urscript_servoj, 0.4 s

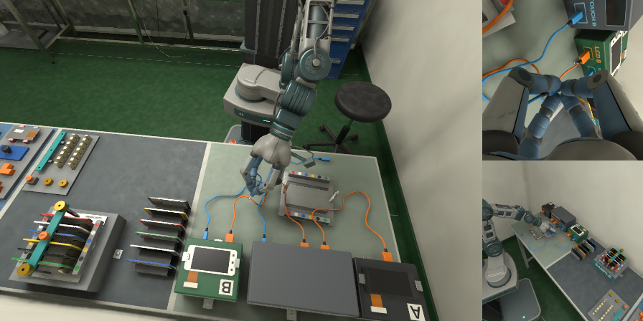R joints -81 69 1 127 18 10 61, 543 158 105, 67 -17 -72, 33 -80 49, 6, tips 0 -17 155, 9 0 152, 0 8 152, -17 0 155. Torso joints 519. Base. Camera 822 217 689, -51 -18 -84, -34 94 0
servoj([-1.4218, 1.2117, 0.0183, 2.2252, 0.3119, 0.1751, 1.0594])
rq_move(245)
set_thumb([0.000, -0.017, 0.155])
set_index([0.009, 0.000, 0.152])
set_middle([0.000, 0.008, 0.152])
set_ring([-0.017, 0.000, 0.155])
set_torso([0.519])
set_base([0.000, 0.000, 0.0000])

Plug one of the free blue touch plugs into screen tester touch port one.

servoj([-1.3371, 1.1226, 0.0702, 2.1398, 0.0991, 0.1672, 0.8756])
rq_move(255)
set_thumb([0.000, 0.011, 0.135])
set_index([-0.025, 0.000, 0.121])
set_middle([0.000, -0.025, 0.122])
set_ring([0.026, 0.000, 0.118])
set_base([0.000, 0.000, 0.0001])
